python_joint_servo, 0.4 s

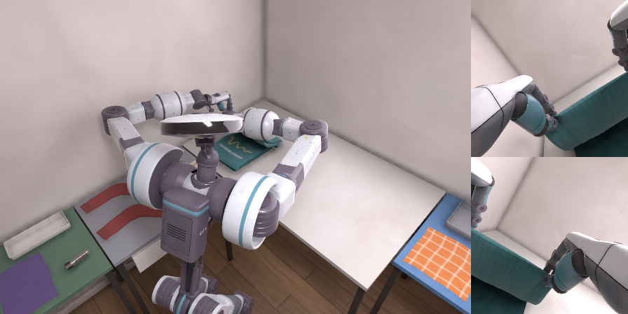R joints 110 7 -99 94 26 -101 106, 792 148 232, 42 -15 -90, 84 -30 44, 0, tips 20 43 153, 29 64 155, 6 63 155. L joints 104 65 -91 95 59 -21 29, 870 361 234, 42 -14 -90, -84 30 -44, 1, tips 25 -41 154, 32 -62 155, 5 -61 155. Torso joints 480. Base. Camera -521 -480 1292, 64 38 -66, 47 -88 -5
right.servo_j([1.918, 0.128, -1.731, 1.642, 0.449, -1.757, 1.850])
right.gripper.move(0.000)
right.move_thumb(0.020, 0.043, 0.153)
right.move_index(0.029, 0.064, 0.155)
right.move_middle(0.006, 0.063, 0.155)
left.servo_j([1.822, 1.141, -1.587, 1.650, 1.033, -0.360, 0.511])
left.gripper.move(0.001)
left.move_thumb(0.025, -0.041, 0.154)
left.move_index(0.032, -0.062, 0.155)
left.move_middle(0.005, -0.061, 0.155)
torso.move(0.480)
base.move(0.000, 0.000, 0.000)

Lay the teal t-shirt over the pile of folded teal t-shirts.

right.servo_j([1.904, 0.111, -1.767, 1.667, 0.415, -1.788, 1.898])
right.move_thumb(0.024, 0.071, 0.143)
right.move_index(0.029, 0.047, 0.147)
right.move_middle(0.007, 0.052, 0.149)
left.servo_j([1.751, 1.175, -1.548, 1.687, 0.921, -0.319, 0.594])
left.gripper.move(0.000)
left.move_thumb(0.025, -0.071, 0.143)
left.move_index(0.028, -0.044, 0.147)
left.move_middle(0.006, -0.052, 0.150)
